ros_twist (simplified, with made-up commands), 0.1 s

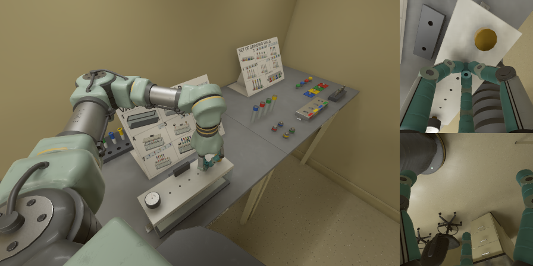R 333 -431 441, 0 0 -100, 14 -99 0, 142, tips 0 -84 145, 73 42 146, -72 42 146. L 401 239 142, 2 -1 -100, 66 -75 2, 8, tips 0 12 146, 11 -6 146, -11 -6 146. Base. Head 35 42. Camera 92 47 612, 60 43 -68, 58 -82 0

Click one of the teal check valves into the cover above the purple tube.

right_twist: {linear: {x: 0.000, y: 0.000, z: 0.000}, angular: {x: 0.00, y: 0.00, z: 0.00}}
right_gripper: {position: 0.142}
right_thumb: {thumb_x: 0.000, thumb_y: 0.000, thumb_z: 0.000}
right_index: {index_x: 0.000, index_y: 0.000, index_z: 0.000}
right_middle: {middle_x: 0.000, middle_y: 0.000, middle_z: 0.000}
left_twist: {linear: {x: -0.002, y: -0.004, z: -0.019}, angular: {x: 0.00, y: 0.00, z: 0.00}}
left_gripper: {position: 0.009}
left_thumb: {thumb_x: 0.000, thumb_y: 0.000, thumb_z: 0.000}
left_index: {index_x: 0.000, index_y: 0.000, index_z: 0.000}
left_middle: {middle_x: 0.000, middle_y: 0.000, middle_z: 0.000}
cmd_vel: {linear: {x: 0.000, y: 0.000}, angular: {z: 0.00}}
head: {pan: 0.00, tilt: 0.00}
